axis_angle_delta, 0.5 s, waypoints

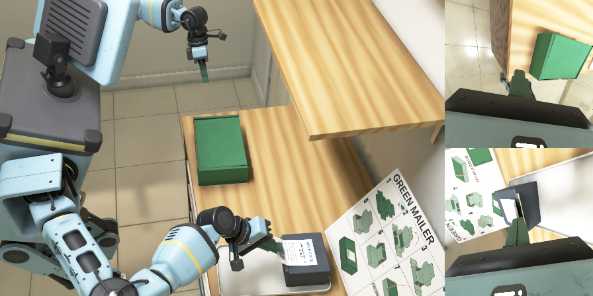R 592 -375 107, 76 -8 -65, -64 7 -76, 0. L 511 294 143, 10 -38 -92, -13 -92 37, 0. Base. Camera 325 -985 1188, 13 67 -73, 98 -18 1

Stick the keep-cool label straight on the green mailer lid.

right position: 0.4 0.0 3.0; rotation: -0.10 0.81 0.57 0.1; gripper: 0.0
left position: 0.0 0.0 0.0
base: 0.0 0.0 0.0
